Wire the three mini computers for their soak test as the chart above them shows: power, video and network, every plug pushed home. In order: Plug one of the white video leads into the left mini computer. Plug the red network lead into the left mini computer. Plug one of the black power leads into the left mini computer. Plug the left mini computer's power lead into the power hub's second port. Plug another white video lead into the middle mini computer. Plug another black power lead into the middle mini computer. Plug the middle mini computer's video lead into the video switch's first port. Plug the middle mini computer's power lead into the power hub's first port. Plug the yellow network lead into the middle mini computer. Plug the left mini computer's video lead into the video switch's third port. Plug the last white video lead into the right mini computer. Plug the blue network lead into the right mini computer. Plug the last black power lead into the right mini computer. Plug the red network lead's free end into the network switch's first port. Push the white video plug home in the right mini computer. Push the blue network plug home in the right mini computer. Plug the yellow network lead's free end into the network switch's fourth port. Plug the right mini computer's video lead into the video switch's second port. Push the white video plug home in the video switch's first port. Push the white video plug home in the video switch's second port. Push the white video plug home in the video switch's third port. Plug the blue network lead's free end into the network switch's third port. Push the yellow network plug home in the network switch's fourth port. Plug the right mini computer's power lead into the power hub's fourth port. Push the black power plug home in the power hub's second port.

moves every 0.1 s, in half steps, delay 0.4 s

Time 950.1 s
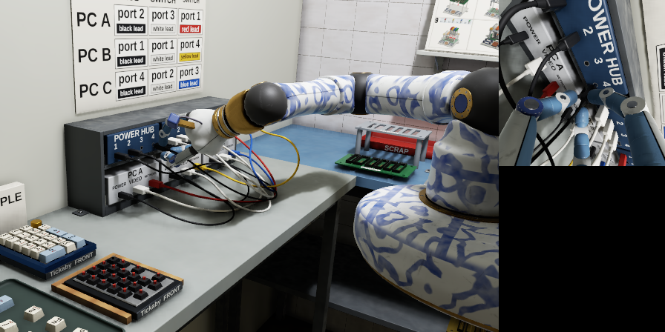C516 R460563490428549549518445581013t500486647i514508647m488507647e559534519

Rt500504498i494497498m506496496
R497498500t500506496i491495496m509494494
R496494502m509494495
R493492502t500505498i494497498m506496497
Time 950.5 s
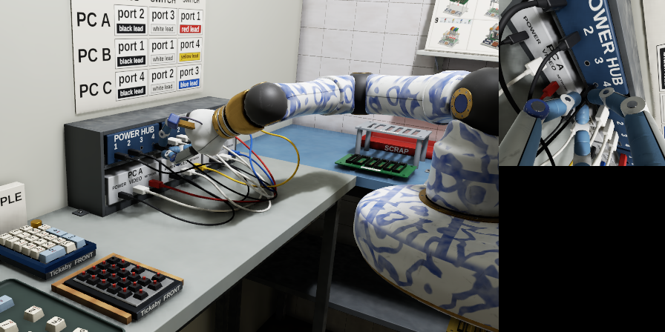C516 R460563490428549549518445581009t500491647i515508647m491506648e559534519

R492492504t500505498i494497498m507496497
R491496506m508496496
Rt500507497i494497497m509496496
R492498507
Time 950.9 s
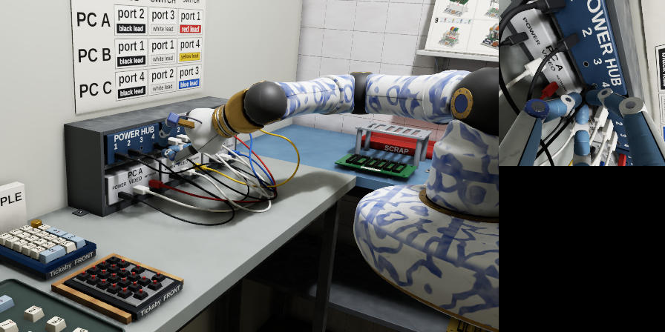C516 R460562489428549549518445581006t500491647i512507646m491504647e559534519

hold
hold
hold
hold
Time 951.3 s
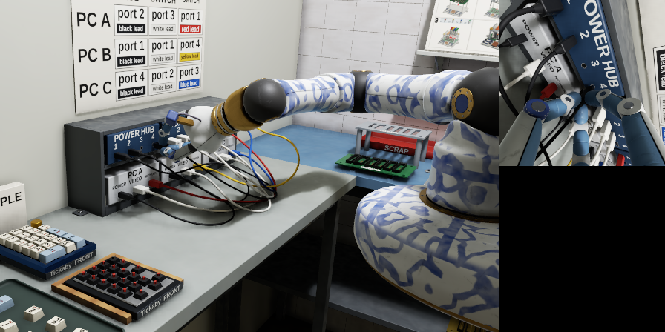C516 R459562489428550549518445581006t500490647i511506646m491504647e559533519

R491498508
R490498510
R490496510
R487496510
R487496510
R488496509
hold
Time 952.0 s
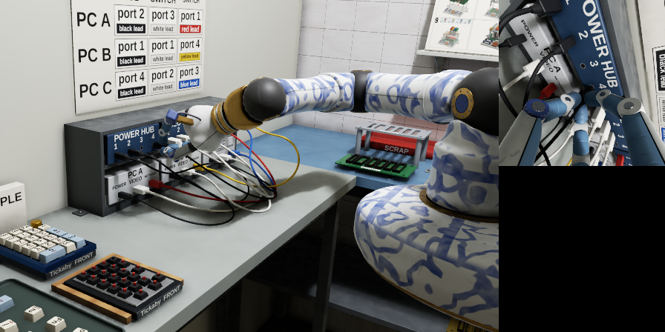C516 R459561490428550549517445582005t500490647i511506645m491503647e559533519

R491494508
hold
hold
R490498507
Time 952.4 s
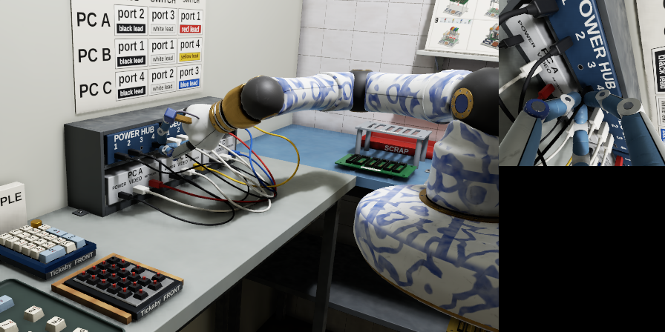C516 R459561490429550549517445582005t500490647i510506645m490503647e559533519

R490500507
R491502508
hold
hold
hold
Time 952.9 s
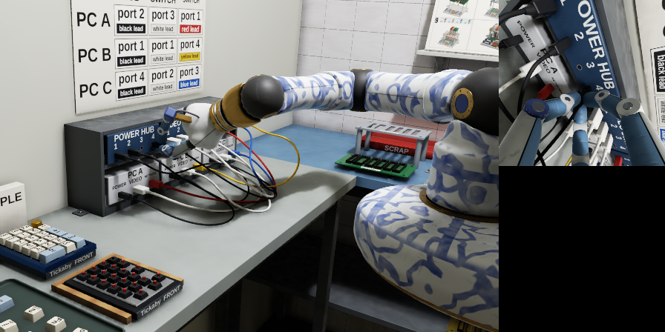C516 R458561490429550549517445582005t500490647i509505645m490503647e559532519

R496498505t500506497i497498499m508498496
R502498501t500501498i501500500m503501498
Rt500495499i505503501m497505499
Rt500493500i506503502m494506500
R500492500t500493500i505503502m493506500
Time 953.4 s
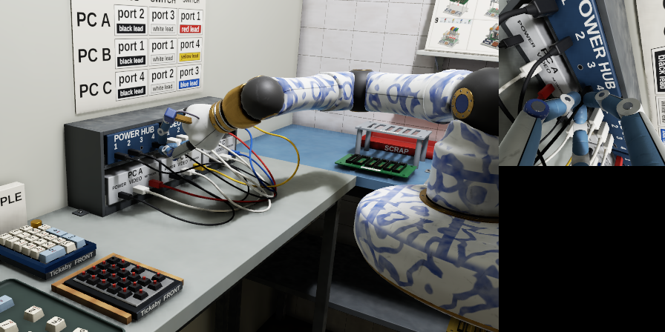C516 R459561490428550549517445582005t500490647i509505645m490503647e559533519

R504488498i503502501m495503501
R504484498t500498500i501501500m498501500
R504480498e500498500
R504478498t500501500
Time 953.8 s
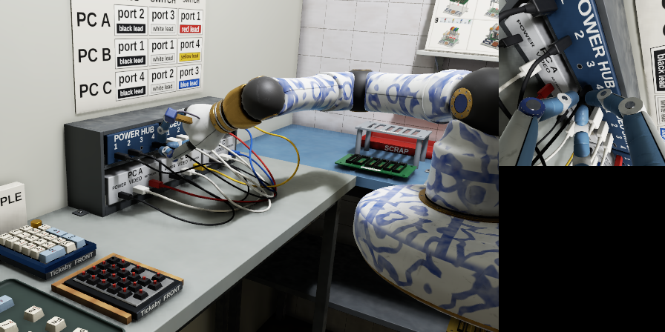C516 R459561490428549549518445581015t500484647i514508646m487507646e559532519

R504476495
R498476486
R490478473
R481484458e454482478
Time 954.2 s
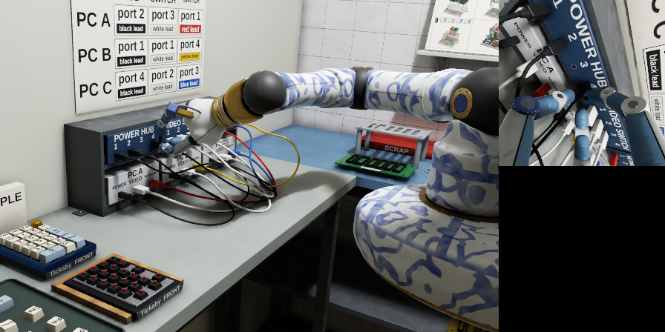C516 R459558490428549549518445581021t500481647i516509647m484509647e559531519

R477492450e446462475
R476498449e448466473
R478502456e455488473
R484504468e467498480
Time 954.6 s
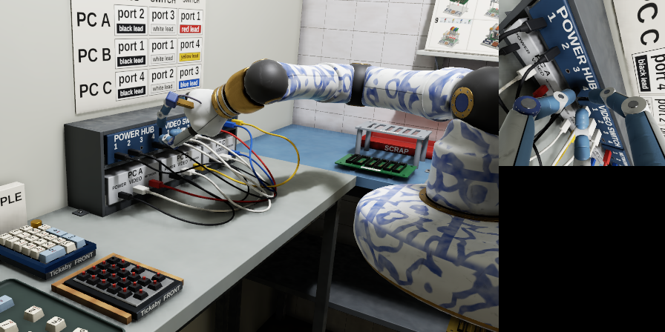C516 R458552486428549549518445581020t500482647i516509647m484509646e554528517

R488508479
R496504489
hold
hold
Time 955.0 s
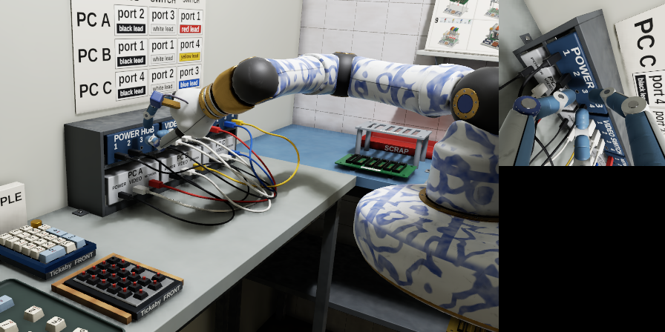C516 R454552476428549550518445581020t500482647i516509647m484509646e544524512

hold
R499506502486500505500
R498512503473500510500
R496516505466500512500
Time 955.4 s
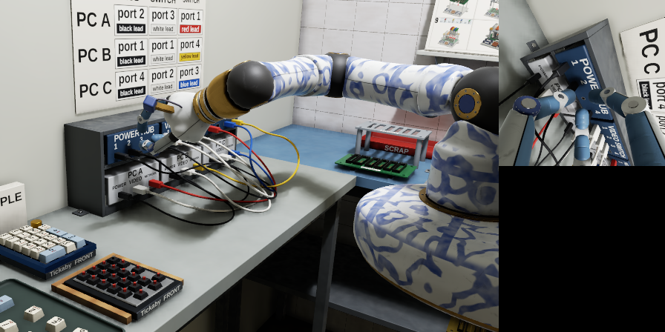C516 R453553474428549549518445581020t500482647i516509647m484509646e543524511

R496514505468500513500
R498514503474500511500
R498516503481500508500
R496516502489498504500
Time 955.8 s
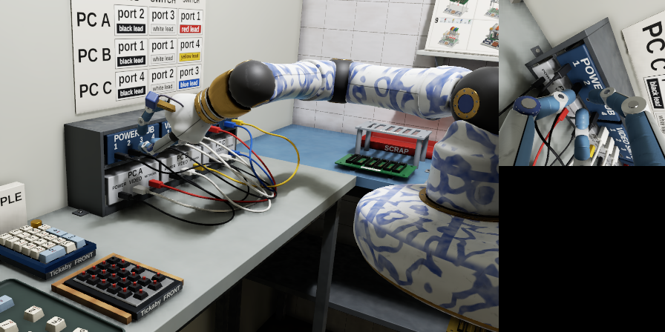C516 R452555475426552543520456587020t500482647i516509647m484509646e546527512

R496516502
R498516503
R498516503
R498510503
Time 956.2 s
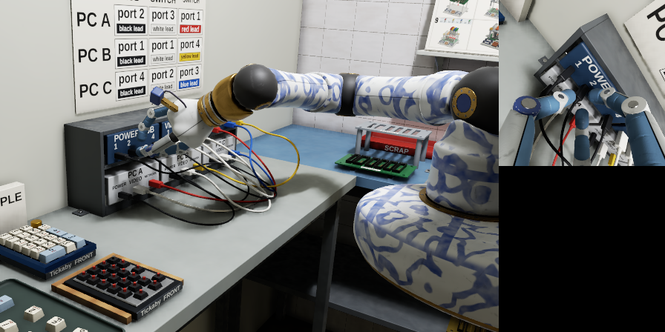C516 R451559475422553534523473594020t500482647i516509647m484509646e552536515

R496504502t500503500i497498500m502499500
Rt500505500i496497500m504498500
Rt500505500i496497500
Rt500505500i498499500m504497500
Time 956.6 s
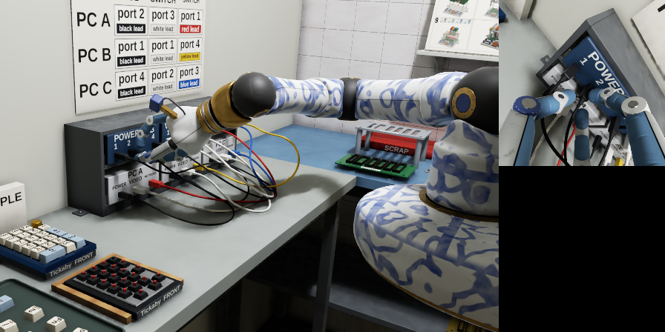C516 R451562476422553534522474594020t500482647i516509647m484509646e553537515

Rt500505500i500500499m504497500
Rt500503500m504497500
Rt500500499m504498500
Rt500499499m505498500
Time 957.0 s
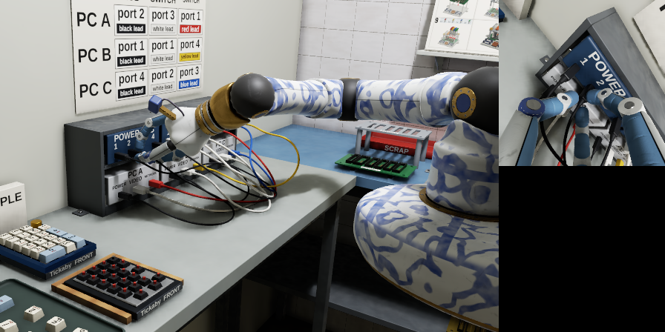C516 R450562476422553534522473594012t500488647i513507647m488507647e552537515

Rt500504498i498499499m503499498
Rt500508497i494497497m505497496
Rt500506498i496498498m504498497
R497498500
R496496502i496497498
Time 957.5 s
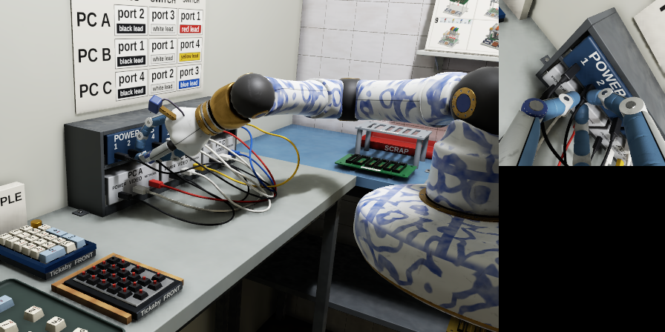C516 R450562476422553533522473594009t500488647i513507646m492505647e553537515

R493496502
R492496504t500505498i495497498m505497497
Ri495497498m506496497
R494498505t500506498
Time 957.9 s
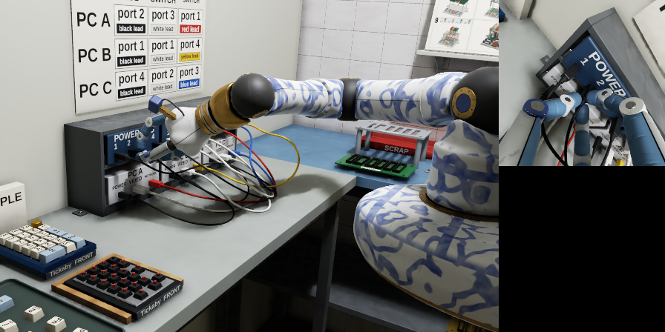C516 R450562476422553533522473594007t500491646i512508646m492505646e552537515

hold
Rt500506497m507497496
hold
R492500507
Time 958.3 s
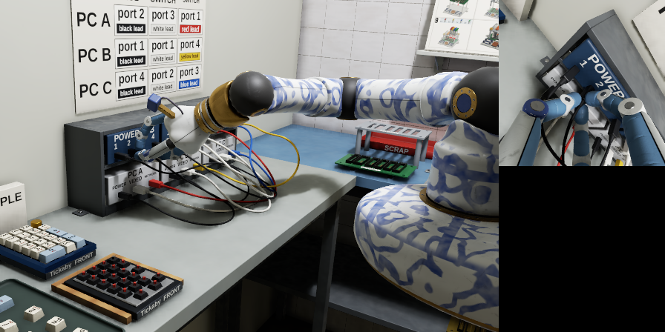C516 R450561475422554533522474594006t500490646i511507645m491504646e552537515

R491498508500502500500
hold
R491498508
R490498510
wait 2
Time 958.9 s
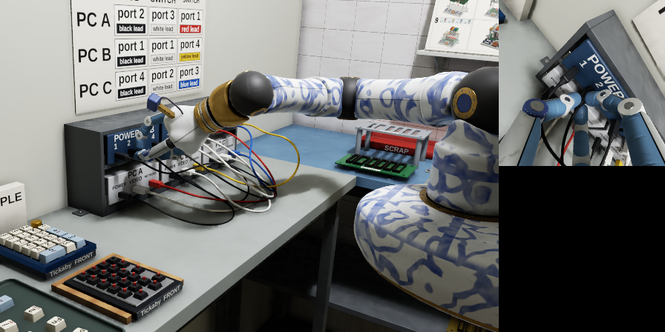C516 R450561475423554533522474594006t500490646i510506645m491504646e552537515

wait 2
R498498506t500506497m507498497e501510498
R502498504t500500499i501500500m502501499e501510498
R502498504t500495500i504502501m496504500e502502501
Rt500493500i505503501m494505501
R502494501t500494500m493505501
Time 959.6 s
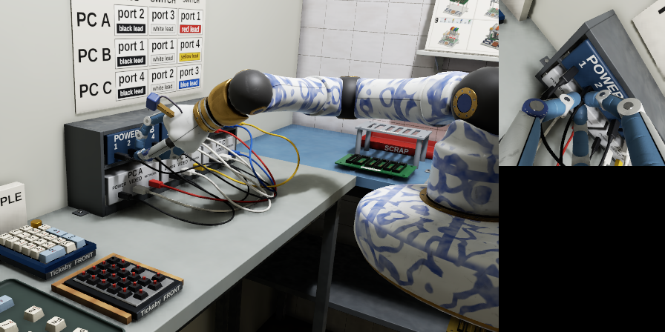C516 R450561476423554533522474594006t500490646i510506645m490503646e552536515

R501490498t500495500i503502501m496503501
R502484497t500499500
R504480498
R504476498
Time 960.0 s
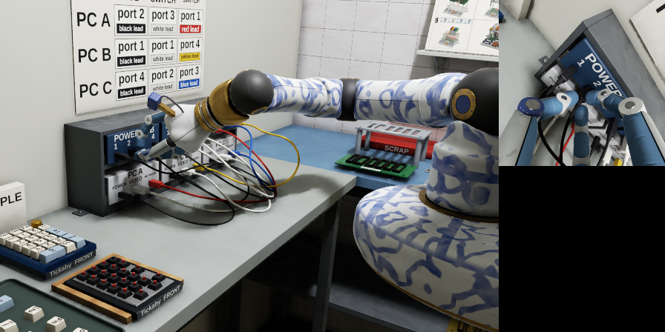C516 R450561476423554534523474594015t500484647i514508646m487507646e552537515

R505472496
R517470490
R526468485
R520478490
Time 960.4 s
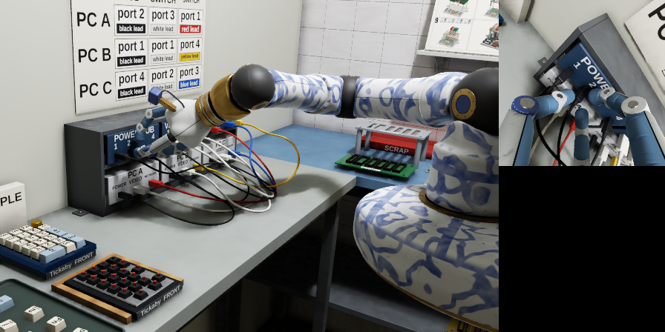C516 R451557476423554534523474594020t500482646i515509647m484509647e552535515

R508492496
hold
hold
R525474504501502498500t500497500i503502500m497502500
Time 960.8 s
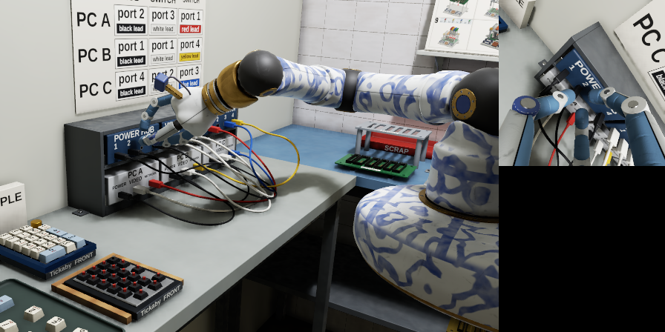C516 R455551473423554534522474594020t500482646i516509647m484509647e552532516

R553448510502502494500t500491500i507504500m493504500
R576440532503504492500t500486500i512507500m488507500e546468522
R582448557503504492500t500483500i515509500m485509500e572480531
R583460575502504494500t500483500i516509500m484509500e598492536
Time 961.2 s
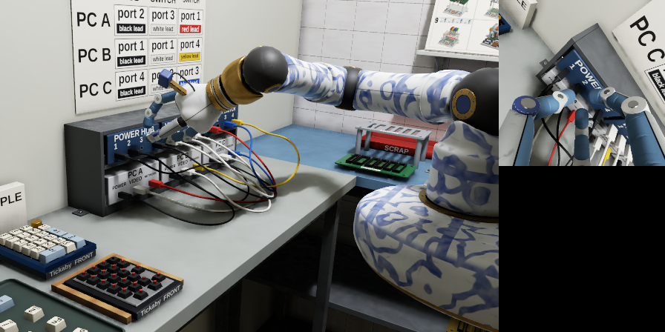C516 R457549473423554534523473594021t500482646i516509647m484509647e552530516

R583470585502504494500t500488500i512507500m488507500e610496530
R581472591500504493500e619502525
R579480595500504493500e619512515
R575484597502504494500e618520506
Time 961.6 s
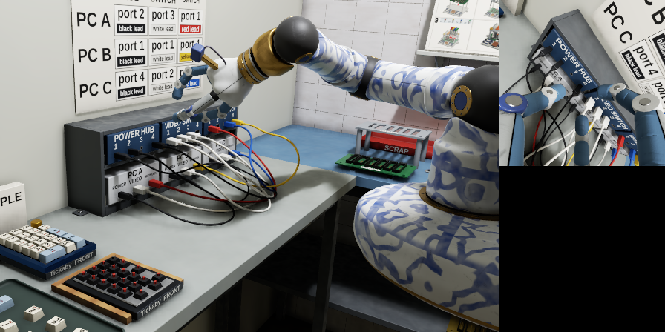C516 R473539483426557537523470593055t500464647i530517647m470517647e567526522

R574488598502504494500e617526498
R572488600502504494500e613522490
R571492599501504496500e602524482
R570494600501504496500e592526477
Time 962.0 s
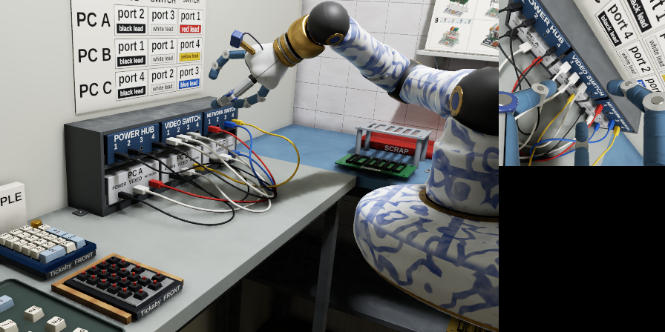C516 R490534503429559539524469592070t500457647i537521647m463521647e592529526

R570494603501504496500e596506472
R568496602502504494500e590488470
R568496602502504494500e574496471
R566498602502504494500e558508473
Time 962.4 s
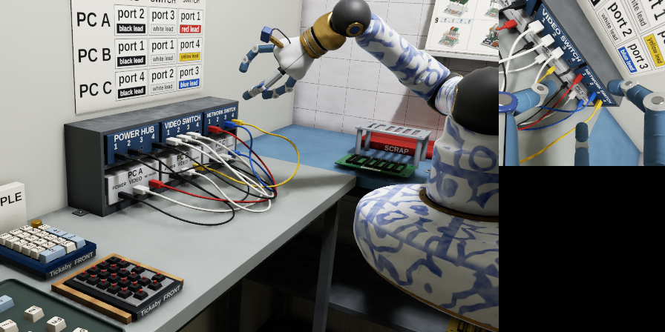C516 R505532524432561541525467591070t500457647i537521647m463521647e614534522

R566500605502504494500e545510477
R564500604502504494500e534506481
R562500600500504493500e521500488
R553500585500504493500e512496494
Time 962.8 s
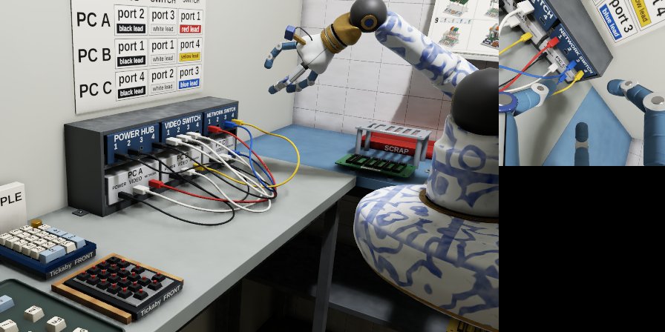C516 R519532545436563543526465590070t500457647i537521647m463521647e630534516

R541500569502506494500e504494498
R522500537
R506500512
hold
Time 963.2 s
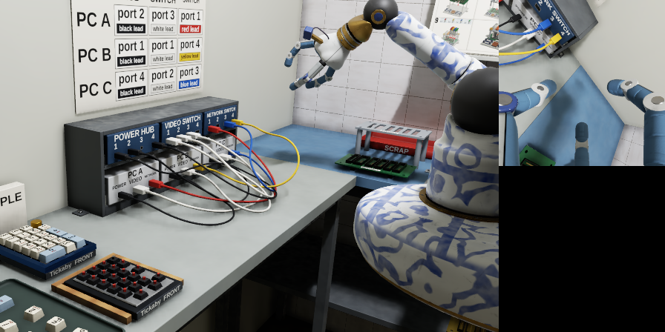C516 R532532565439566544526464590070t500457647i537521647m463521647e635534514

R498498499501500498500
hold
hold
hold
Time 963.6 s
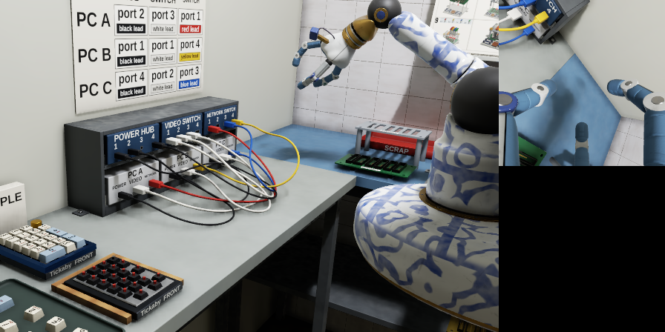C516 R535532570441567546527463589070t500457647i537521647m463521647e635534513

R500500500
hold
hold
hold
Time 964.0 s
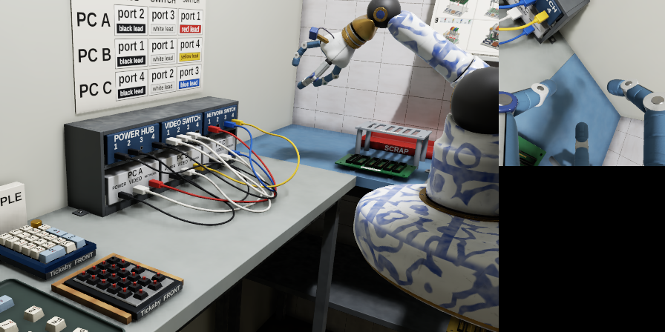C516 R535532570441567546527462589070t500457647i537521647m463521647e635533514

hold
hold
hold
hold
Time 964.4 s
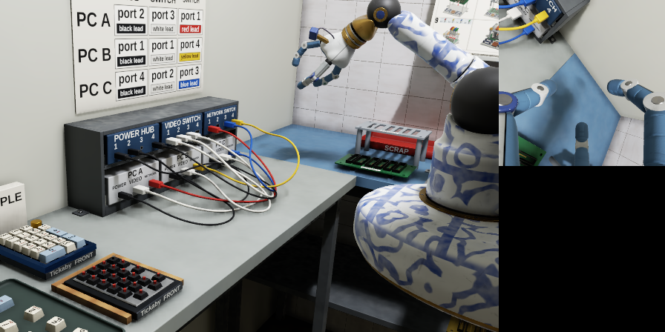C516 R535532570441567546527462589070t500457647i537521647m463521647e635533513

hold
hold
hold
hold
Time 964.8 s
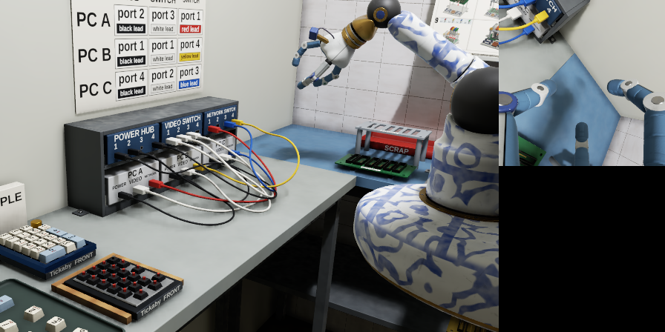C516 R535532570441567546527462589070t500457647i537521647m463521647e635533513

done
